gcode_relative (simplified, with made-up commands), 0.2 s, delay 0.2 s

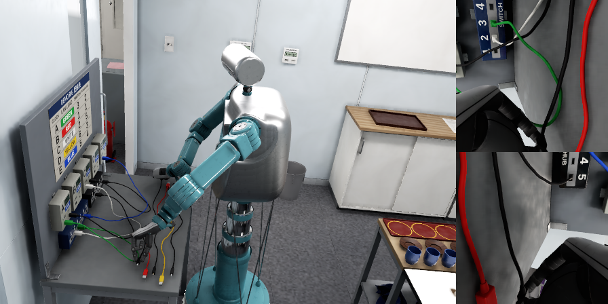R 394 -179 36, 1 -75 -67, 100 1 0, 3, tips 15 35 125, 16 61 126, 7 45 62. L 392 402 36, -2 74 -67, -100 -2 0, 1, tips 14 -35 125, 17 -57 126, 7 -45 62. Base. Camera 157 1579 1138, -4 -89 -46, -99 -1 10

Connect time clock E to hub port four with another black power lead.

T1 G91 G1 X1.8 Y9.7 Z15.4 A0.0 B0.0 C1.9 S0.0
T2 G91 G1 X-5.7 Y-3.0 Z25.8 A0.0 B0.0 C0.0 S0.3
